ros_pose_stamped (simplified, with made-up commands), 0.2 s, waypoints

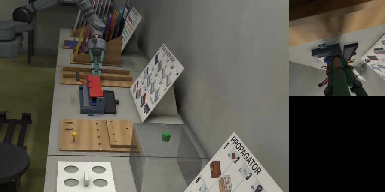R 557 -184 61, 0 -71 -71, 87 35 -35, 19. Base. Camera 386 -2219 742, 20 91 -35, 98 -17 12
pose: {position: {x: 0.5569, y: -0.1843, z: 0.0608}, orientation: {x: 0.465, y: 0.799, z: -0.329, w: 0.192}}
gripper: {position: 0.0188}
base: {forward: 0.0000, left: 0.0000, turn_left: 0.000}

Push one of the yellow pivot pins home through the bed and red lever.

pose: {position: {x: 0.5574, y: -0.1904, z: 0.0608}, orientation: {x: 0.465, y: 0.799, z: -0.329, w: 0.192}}
gripper: {position: 0.0112}
base: {forward: 0.0000, left: -0.0002, turn_left: 0.000}
